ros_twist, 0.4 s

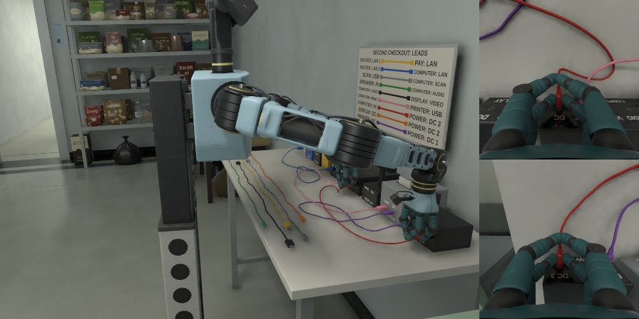R 552 -219 46, -6 -1 -100, -11 99 0, 0, tips 19 -1 130, 19 7 132, -19 11 130, -19 -10 130. L 507 203 45, -5 -1 -100, -10 100 0, 0, tips 18 1 130, 19 -7 132, -19 -11 130, -19 10 130. Base. Camera 0 -1107 560, 8 96 -29, 100 -9 -3

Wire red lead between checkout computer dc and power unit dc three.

right_twist: {linear: {x: 0.009, y: 0.002, z: 0.002}, angular: {x: 0.00, y: 0.00, z: 0.00}}
right_gripper: {position: 0.000}
right_thumb: {thumb_x: 0.000, thumb_y: 0.000, thumb_z: 0.000}
right_index: {index_x: 0.000, index_y: 0.000, index_z: 0.000}
right_middle: {middle_x: 0.000, middle_y: 0.000, middle_z: 0.000}
right_ring: {ring_x: 0.000, ring_y: 0.000, ring_z: 0.000}
left_twist: {linear: {x: 0.007, y: 0.002, z: 0.000}, angular: {x: 0.00, y: 0.00, z: 0.00}}
left_gripper: {position: 0.000}
left_thumb: {thumb_x: 0.000, thumb_y: 0.000, thumb_z: 0.000}
left_index: {index_x: 0.000, index_y: 0.000, index_z: 0.000}
left_middle: {middle_x: 0.000, middle_y: 0.000, middle_z: 0.000}
left_ring: {ring_x: 0.000, ring_y: 0.000, ring_z: 0.000}
cmd_vel: {linear: {x: -0.001, y: 0.000}, angular: {z: -0.001}}
